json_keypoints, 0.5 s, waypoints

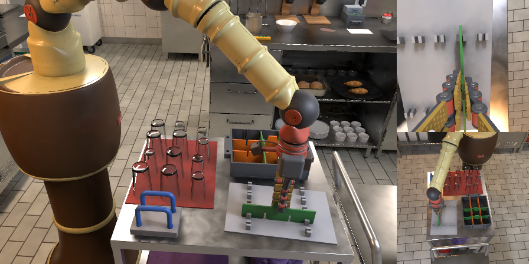R 689 -431 64, 0 0 -100, -16 -99 0, 3. Base. Camera 461 -1072 699, 2 84 -54, 100 -2 0
{"arm": {"points": [689.2, -431.1, 183.9, 690.7, -419.8, 63.9, 687.0, -442.7, 63.9]}, "base": [0.0, 0.0, 0.000]}

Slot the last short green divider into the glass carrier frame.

{"arm": {"points": [687.3, -420.7, 245.5, 689.2, -411.0, 125.5, 684.9, -430.6, 125.5]}}
